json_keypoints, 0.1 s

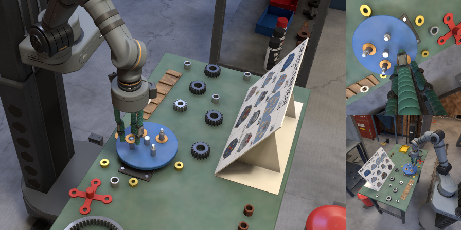R 436 -279 94, 0 0 -100, 13 -99 0, 36. Base. Camera 854 -1175 1135, -22 68 -70, 94 34 3
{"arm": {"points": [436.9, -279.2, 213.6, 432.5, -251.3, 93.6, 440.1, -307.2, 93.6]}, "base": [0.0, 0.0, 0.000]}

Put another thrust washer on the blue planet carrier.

{"arm": {"points": [437.0, -279.7, 192.6, 433.2, -254.3, 72.5, 440.2, -305.6, 72.6]}, "base": [0.1, -0.2, 0.000]}
